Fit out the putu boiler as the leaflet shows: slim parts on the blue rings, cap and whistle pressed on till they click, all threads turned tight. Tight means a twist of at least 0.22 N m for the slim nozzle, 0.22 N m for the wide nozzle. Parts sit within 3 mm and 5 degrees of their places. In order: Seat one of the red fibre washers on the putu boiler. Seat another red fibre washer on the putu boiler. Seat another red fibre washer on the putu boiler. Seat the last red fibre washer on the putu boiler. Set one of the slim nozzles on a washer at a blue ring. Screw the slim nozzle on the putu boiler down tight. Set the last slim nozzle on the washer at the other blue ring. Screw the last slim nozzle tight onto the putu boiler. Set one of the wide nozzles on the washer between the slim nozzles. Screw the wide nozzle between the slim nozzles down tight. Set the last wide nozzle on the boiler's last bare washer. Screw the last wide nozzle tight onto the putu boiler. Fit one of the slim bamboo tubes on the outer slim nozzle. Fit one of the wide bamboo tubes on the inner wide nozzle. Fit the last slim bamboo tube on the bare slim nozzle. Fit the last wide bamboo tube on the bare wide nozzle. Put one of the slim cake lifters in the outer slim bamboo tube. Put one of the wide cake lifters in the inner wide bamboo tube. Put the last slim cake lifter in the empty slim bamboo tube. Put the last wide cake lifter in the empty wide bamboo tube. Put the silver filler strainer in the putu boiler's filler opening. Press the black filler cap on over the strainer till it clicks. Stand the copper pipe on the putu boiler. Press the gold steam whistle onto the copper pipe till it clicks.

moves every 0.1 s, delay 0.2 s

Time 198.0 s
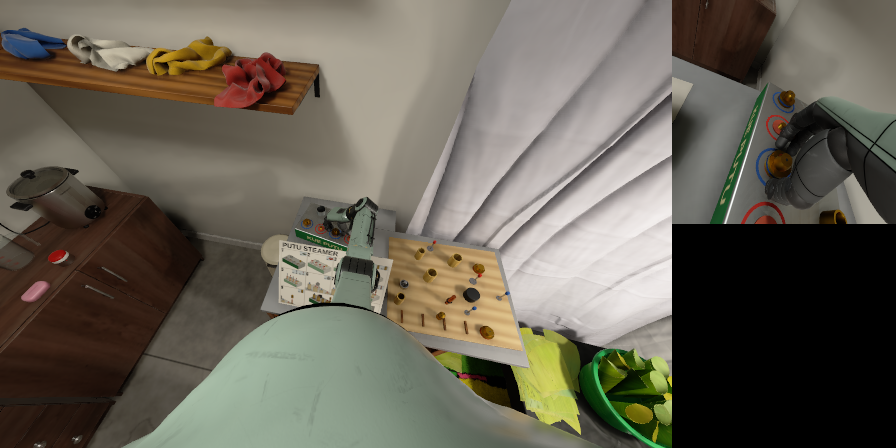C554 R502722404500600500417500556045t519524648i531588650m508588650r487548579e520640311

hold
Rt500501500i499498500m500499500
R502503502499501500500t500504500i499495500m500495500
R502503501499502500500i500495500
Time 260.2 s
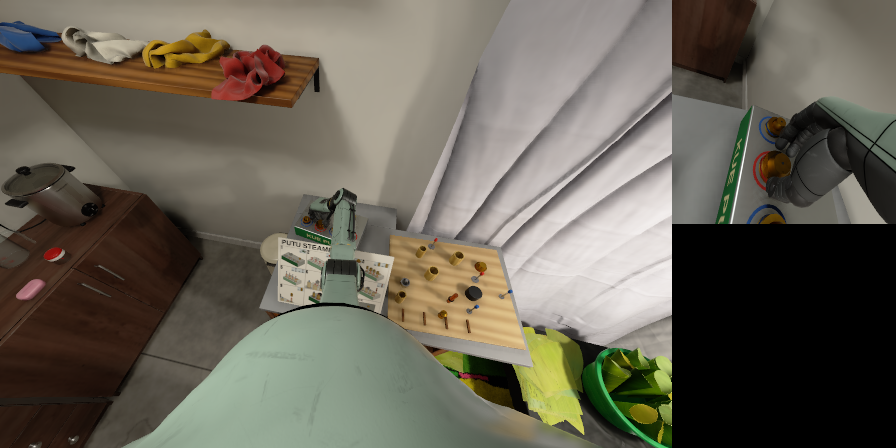C554 R484714412500600501420500560041t519526649i531586650m508586650r487549580e511639313

hold
hold
R502502501t500502500i500497500m500497500
Rt500505500i500495500m500494500
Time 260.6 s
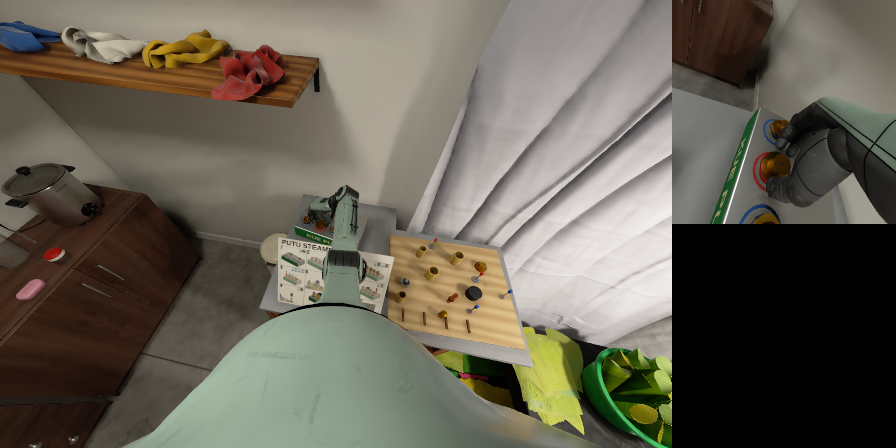C553 R484713412500600500418500558041t519526649i531586650m508586650r487549580e512638315

R501502501500501500500i500495500
R501502501500502500500t500505500i500495500m500494500
R501502500500502500500t500504500i500495500m500499499
R501502500500503500500t500499500i500495500
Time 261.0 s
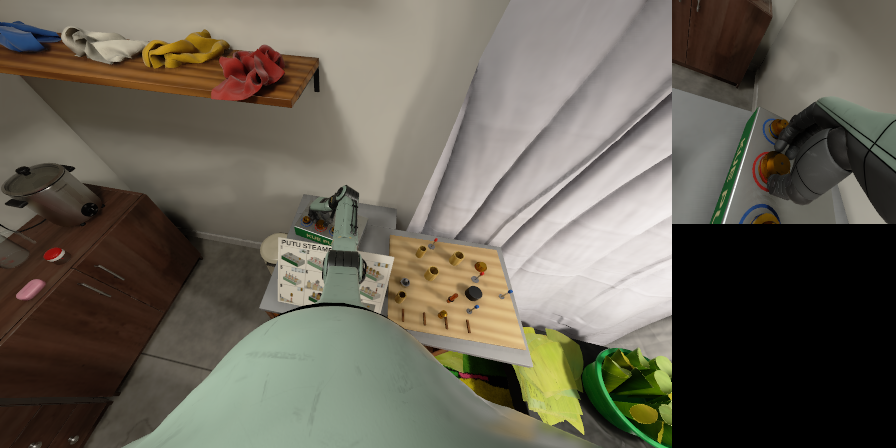C554 R484714412500600500419500558033t519530649i531582650m508582650r487549580e512638315

R501502500500505500500i500495500
R501501501500509500500t501503499i500499499m500497499
R501502501500518500500t501510498i499497499m500495499r500500498
R502502500500526500500t501513497i499495498m500494498r500500496
